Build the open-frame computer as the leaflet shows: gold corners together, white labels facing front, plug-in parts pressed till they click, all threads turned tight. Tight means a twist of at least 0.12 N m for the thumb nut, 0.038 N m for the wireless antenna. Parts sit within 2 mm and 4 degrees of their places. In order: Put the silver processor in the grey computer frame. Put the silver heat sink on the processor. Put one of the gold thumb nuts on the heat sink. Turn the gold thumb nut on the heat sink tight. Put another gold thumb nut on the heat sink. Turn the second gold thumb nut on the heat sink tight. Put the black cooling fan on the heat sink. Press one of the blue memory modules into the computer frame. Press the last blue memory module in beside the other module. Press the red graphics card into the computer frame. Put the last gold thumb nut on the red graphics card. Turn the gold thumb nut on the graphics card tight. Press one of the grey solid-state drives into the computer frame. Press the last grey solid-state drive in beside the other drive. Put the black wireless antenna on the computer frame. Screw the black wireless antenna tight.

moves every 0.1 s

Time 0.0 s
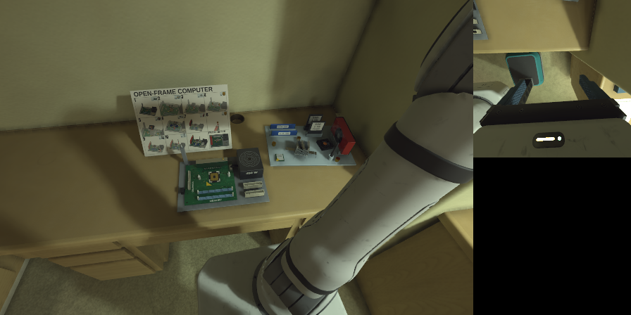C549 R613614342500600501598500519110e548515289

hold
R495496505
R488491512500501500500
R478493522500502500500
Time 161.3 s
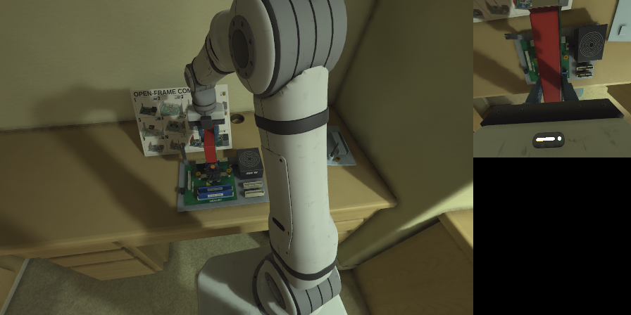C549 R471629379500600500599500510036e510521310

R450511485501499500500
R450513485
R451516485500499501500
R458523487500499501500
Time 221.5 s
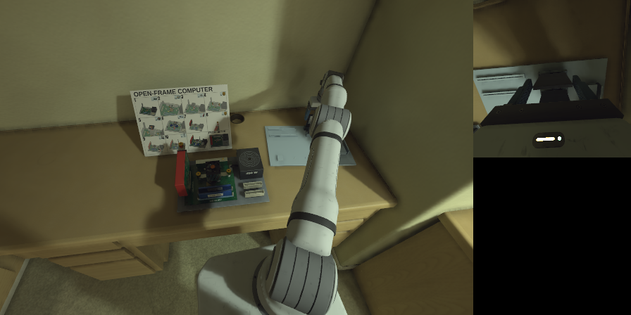C549 R596672461500599515600500501079e564598366

R500500500500500500460
R500500500500499500460
R500500500500499500490
R500500500500500500490
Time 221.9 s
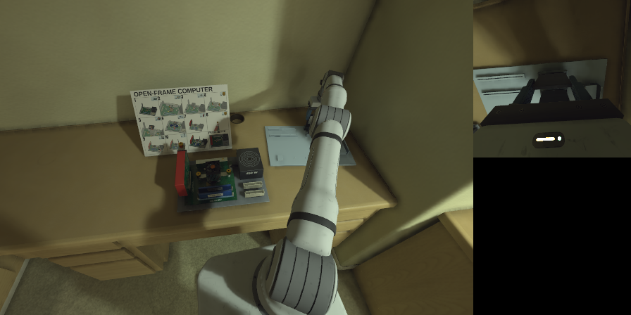C549 R596672461499599515600500502069e564599366

R500500499500500500490
hold
hold
hold
hold
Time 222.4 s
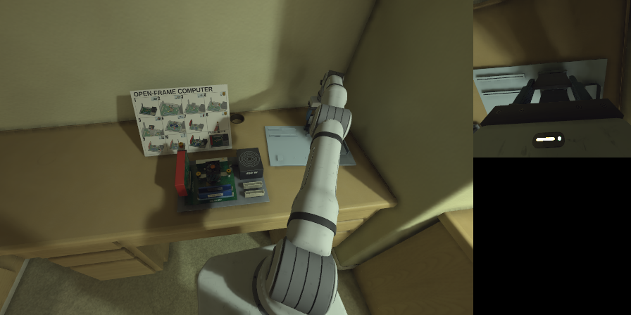C549 R596672461499599516600500502069e564598366

R500492500
R500482500
R500473500
R500468500
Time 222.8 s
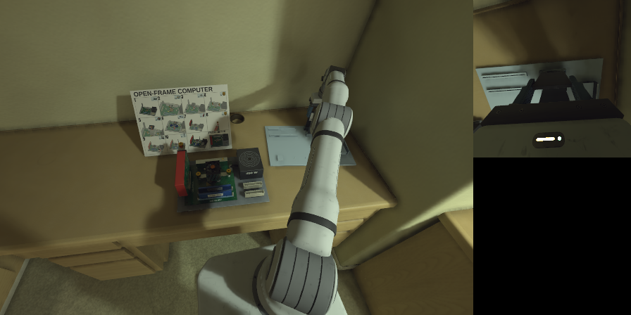C549 R596665461499599515600500502069e564595365

R499461499
R496456496
R489454488
R482456479
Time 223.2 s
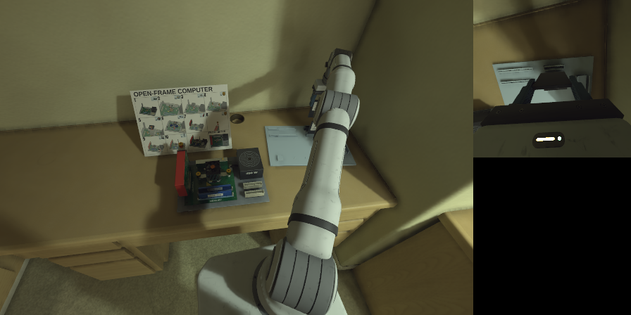C549 R594648459499599515600500502069e562581362

R474463471499499500500
R469472466499498500500
R466481463
R465486461499499500500
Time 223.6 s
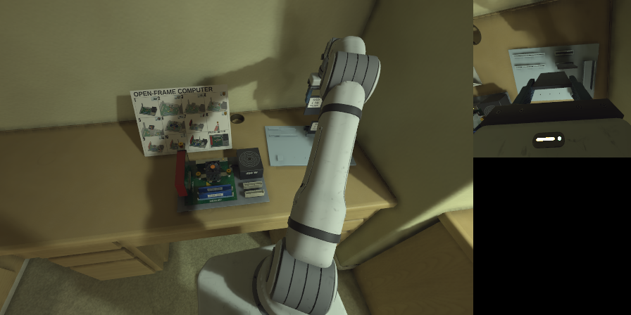C549 R581635445500599515600500503069e554553350

R464491460499498500500
R464495460
R464498460500499501500
R464500460500499501500
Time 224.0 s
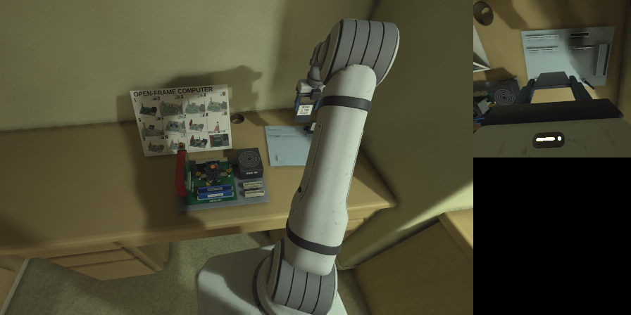C549 R565633427499599515600500505069e545536337

R464502460499498500500
R464504460499498500500
R464507460
R464508460499499501500
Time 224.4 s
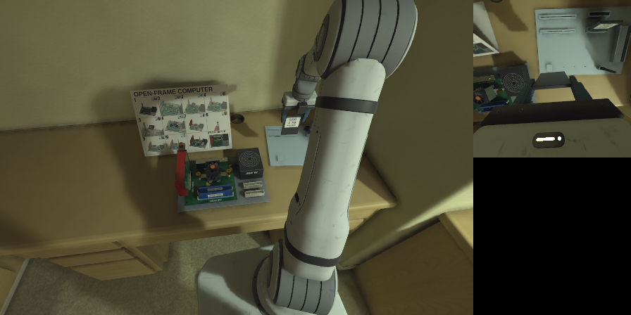C549 R550635410499599515600500507069e537526324

R464510461499498501500
R465512462
R465514462500499500500
R466516462500499500500
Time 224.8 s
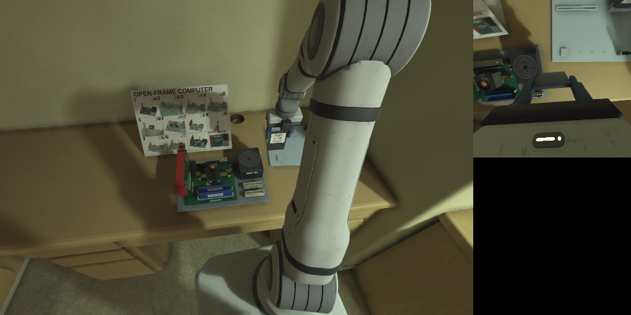C549 R534640393499599515600500509069e531521315

R466519462
R467522463499498501500
R469525466
R472528470500498500500
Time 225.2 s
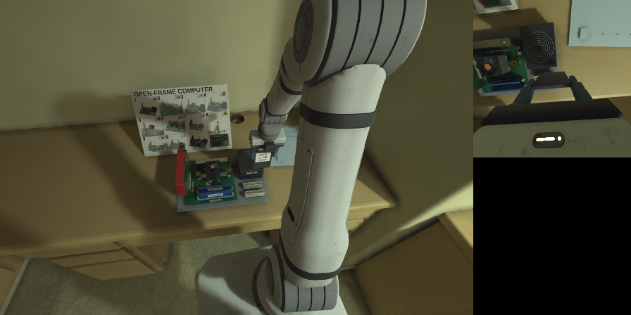C549 R520650377498599514599500511069e526519311

R479530477
R486528485
R494521493
R498513497
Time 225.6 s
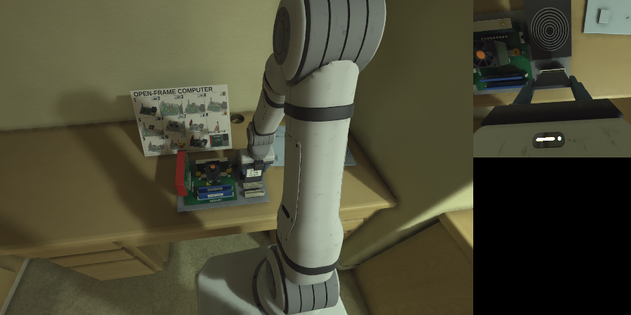C549 R514661370498599514599500512069e522522317

R500506499
R500501500
hold
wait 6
R501502500
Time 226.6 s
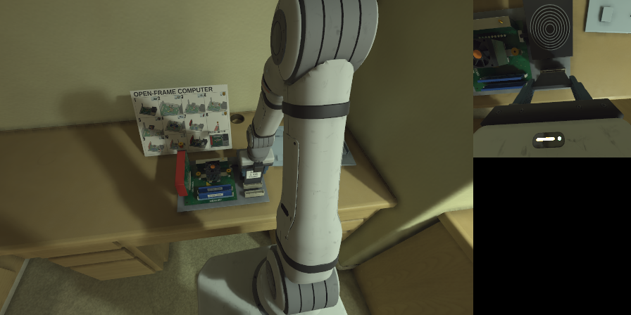C549 R514663370498599514599500512069e521523319

R502504501500500501500
R501505501
R500505501
R500506500
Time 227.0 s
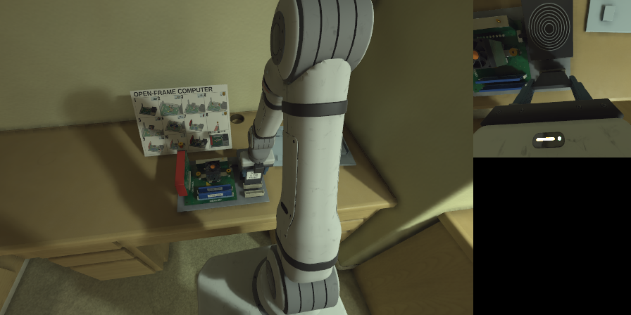C549 R514665370497599514599501512069e522524321

R500507500
R500508500
R500506500
R500503499
